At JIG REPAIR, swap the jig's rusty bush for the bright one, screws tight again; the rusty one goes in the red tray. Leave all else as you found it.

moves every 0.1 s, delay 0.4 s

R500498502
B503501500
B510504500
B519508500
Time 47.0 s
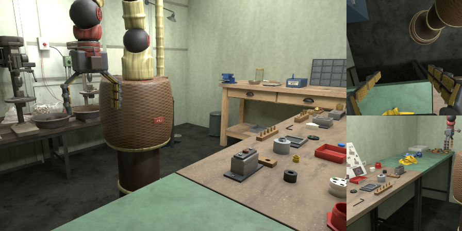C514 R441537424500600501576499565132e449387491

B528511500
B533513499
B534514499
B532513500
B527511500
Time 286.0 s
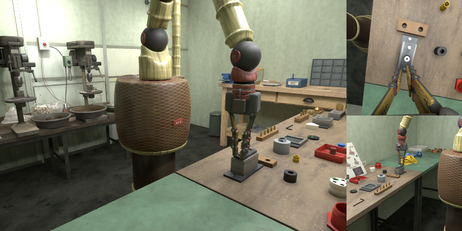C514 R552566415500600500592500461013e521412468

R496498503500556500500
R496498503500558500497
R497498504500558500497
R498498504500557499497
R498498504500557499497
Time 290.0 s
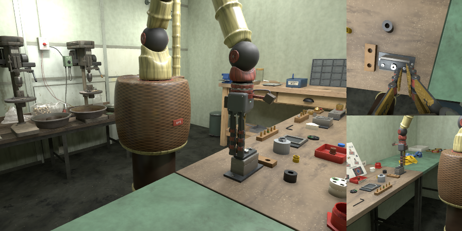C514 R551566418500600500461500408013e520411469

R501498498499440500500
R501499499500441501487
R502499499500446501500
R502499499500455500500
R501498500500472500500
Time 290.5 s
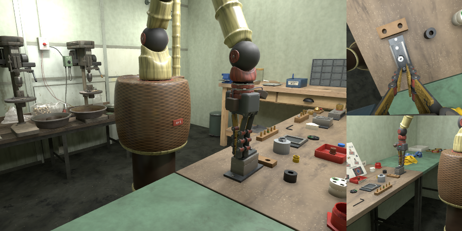C514 R552566416500600500557500418013e520411469

R499498501500492500500
R498498502500519500500
R497498502500540499500
R496498502500546499500
R497498503500542500500
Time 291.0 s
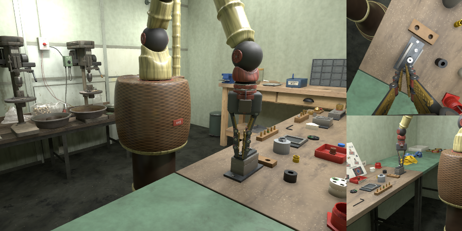C514 R553566415499600500598501480009e521412468

R498498502500526500500
hold
hold
hold
R498498502500519500500
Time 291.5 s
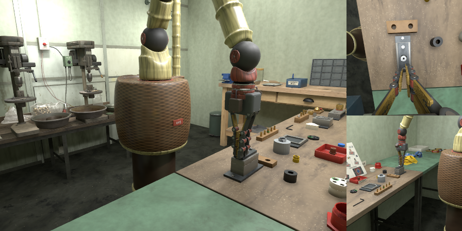C514 R552566416500600500565500424008e520411468

R498498503500538500500
R498498503501543500500
R498498503501537500500
R498498503500523500500
hold
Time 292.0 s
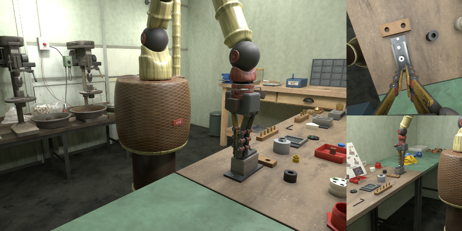C514 R552566416500600500547500412008e520411469

hold
hold
R499498502501519500500
R499498503501538500500
R499498504500543500500
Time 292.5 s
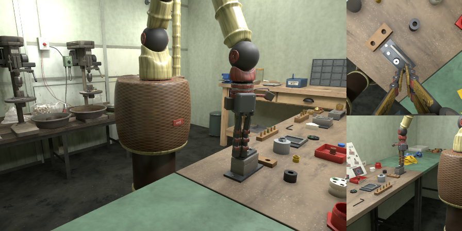C514 R552566417500600500505500400008e520411469

R499499504500538500500
R498499503500523500500
hold
hold
hold
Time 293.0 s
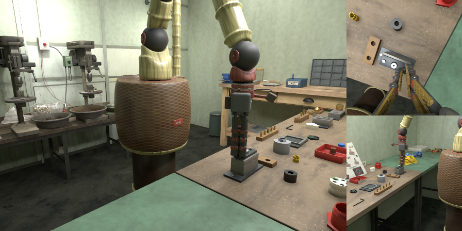C514 R552566417500600500458500409009e520411469

R498498502
R498498502501500500510
R498498502501500500507
hold
R498498502500500501500
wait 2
